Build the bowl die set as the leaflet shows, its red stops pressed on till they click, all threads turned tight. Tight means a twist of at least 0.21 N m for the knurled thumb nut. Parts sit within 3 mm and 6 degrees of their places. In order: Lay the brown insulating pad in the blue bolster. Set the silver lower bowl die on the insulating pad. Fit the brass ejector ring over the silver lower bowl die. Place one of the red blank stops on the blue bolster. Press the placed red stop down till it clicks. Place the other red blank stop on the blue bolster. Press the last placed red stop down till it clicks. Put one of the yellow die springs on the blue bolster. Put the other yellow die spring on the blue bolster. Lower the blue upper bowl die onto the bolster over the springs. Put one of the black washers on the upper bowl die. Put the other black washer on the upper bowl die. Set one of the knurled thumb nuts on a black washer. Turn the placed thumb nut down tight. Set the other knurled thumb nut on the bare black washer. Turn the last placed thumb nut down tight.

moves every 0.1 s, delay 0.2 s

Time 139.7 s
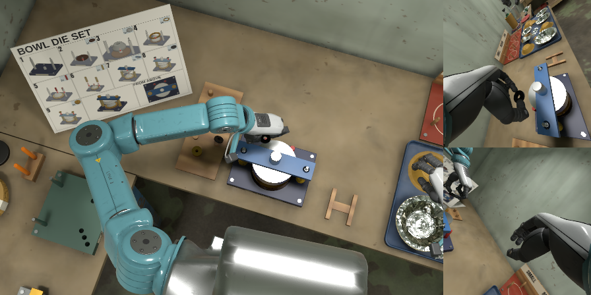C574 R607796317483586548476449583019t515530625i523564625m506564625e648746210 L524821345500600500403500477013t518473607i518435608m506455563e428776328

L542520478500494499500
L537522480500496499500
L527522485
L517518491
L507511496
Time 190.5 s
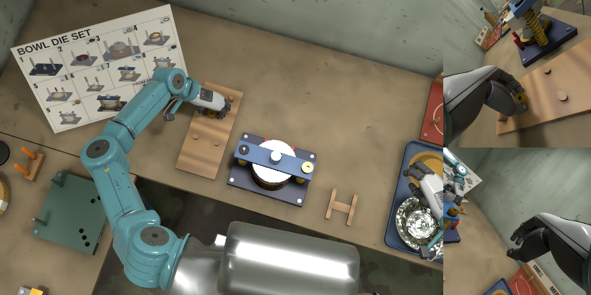C574 R607811317483586548476449583019t515530625i523564625m506564625e648758211 L487867380500600500400500506024t515474625i524436626m506434625e428798327

hold
hold
L501491499
L502481496500499500500
L506471491500494500500
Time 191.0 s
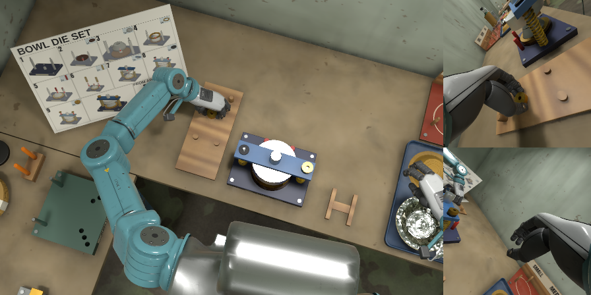C574 R607811317483586548476449583019t515530625i523564625m506564625e648758211 L487867380500600500400500506023t515474625i524437626m507435625e428798327

L510464485500488501500
L513460478500480501500t502487497i499507498
L516458473500474500500t503486497
L519458470500472499500t503485496i498508498m499506498
L520459468499472499500
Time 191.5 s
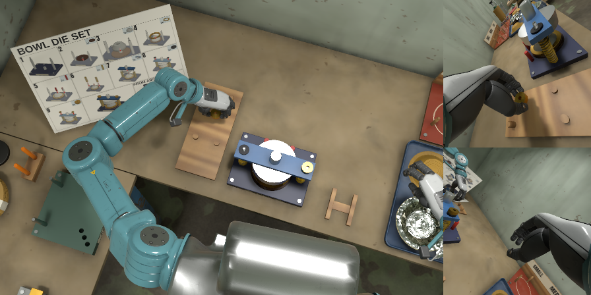C574 R607811317483586548476449583019t515530625i523564625m506564625e648758211 L491851374498600501401499488023t515474625i524437626m507435625e418792324

L521461467499471499500
L522465466499471499500i499509497
L523475464500474499500
L522486465500478499500
L518499473499487499500
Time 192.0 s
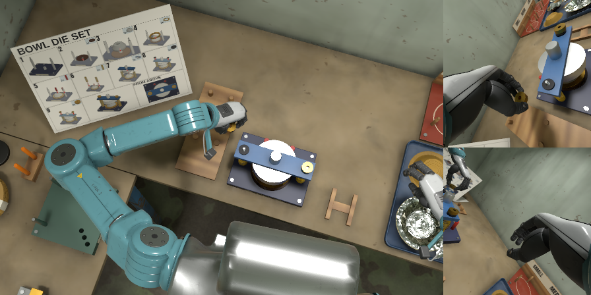C574 R607811317483586548476449583019t515530625i523564625m506564625e648758211 L502830357499600500420499440022t516473624i524436626m506435625e413787322

L512507483499495500500
L505508491
hold
hold
hold
